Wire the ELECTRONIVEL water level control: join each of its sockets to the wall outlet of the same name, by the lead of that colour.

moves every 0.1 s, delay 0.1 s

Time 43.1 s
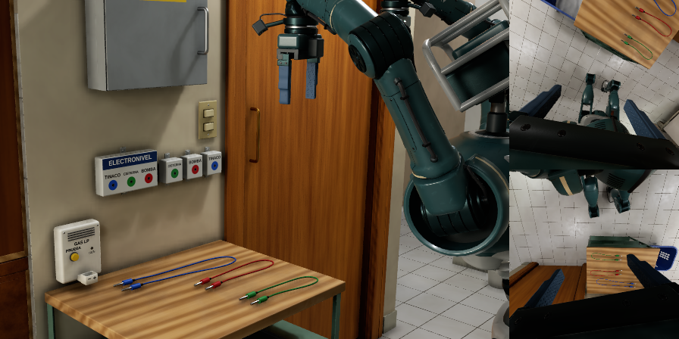C512 R582530643499600499452499412110e646511661 L524541579500600500548500588110e552511514

hold
B501501501
B505505505
B510510509
B514515514
B518519518
B522524522
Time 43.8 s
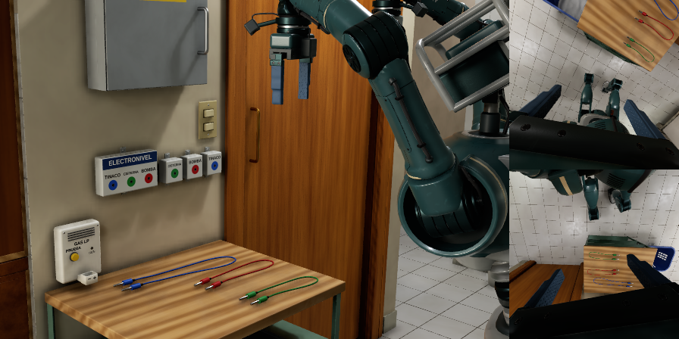C512 R575530640499600499454499411110e639511660 L519541575500600500545500589110e549511511

B526528525
B529531529
B532534531
B533536533
B534537534
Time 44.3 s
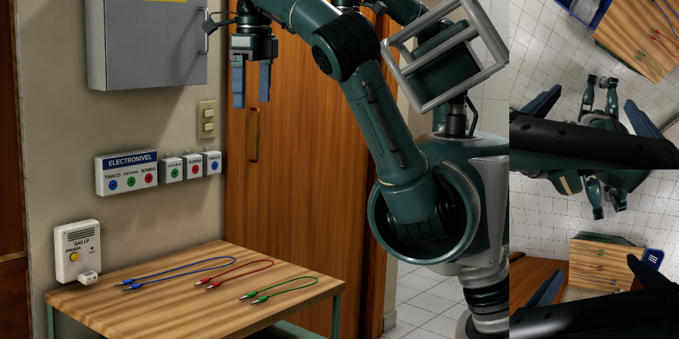C512 R548530627499600499463499407110e610511653 L499541557500600500536500593110e535511496

B535538535
B536539536
B535538535
B534537534
B532535533
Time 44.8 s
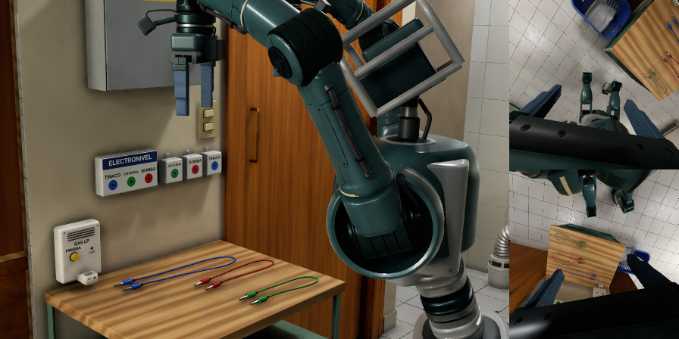C512 R515530606500600499476499403110e572511640 L475541530500600500524500597110e519511474

B530533531
B527529527
B524526523
B521522520
B517517517
